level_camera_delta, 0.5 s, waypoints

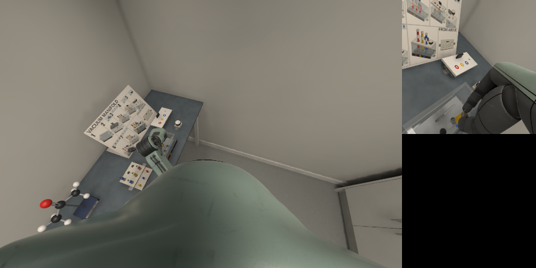R -251 733 382, -1 100 5, -4 -5 100, 3, tips 19 39 148, 22 68 150, 8 54 76, -14 51 67. Base. Camera 1749, 0 86 52, 100 0 0

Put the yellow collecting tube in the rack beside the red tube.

R504530502501500500497t502513497i502487495m500500500r500499500 B500500500
